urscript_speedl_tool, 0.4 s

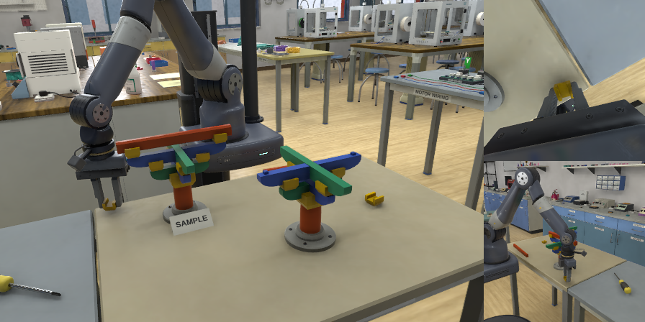R -335 408 778, 0 100 1, -100 1 -8, 29. Base. Camera 435, -2 38 93, 100 4 0

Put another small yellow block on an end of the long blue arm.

speedl(in_tool([-0.022, -0.078, -0.172, 0.00, 0.00, 0.29]), a=5)
rq_move(254)
set_base([0.000, 0.000, 0.000])
